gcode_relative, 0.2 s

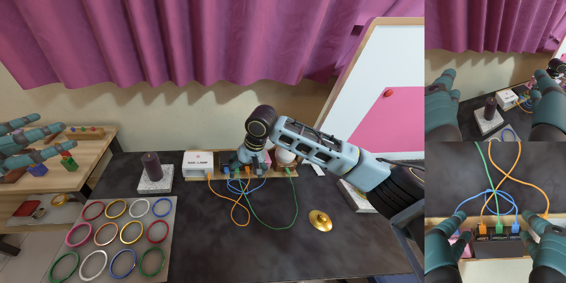R 506 -97 105, 9 5 -99, -8 100 4, 81, tips 18 -50 132, 19 47 132, -19 48 132, -19 -48 132. L 384 340 359, 88 -48 -7, -46 -87 16, 112, tips 19 66 131, 19 -66 131, -19 -66 131, -19 66 131. Base. Camera 137 4 558, 75 3 -66, 4 -100 0

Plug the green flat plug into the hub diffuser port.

T1 G91 G1 X-30.9 Y-12.7 Z23.0 A1.3 B-7.4 C0.8 S92.4
T2 G91 G1 X-0.3 Y-0.4 Z0.2
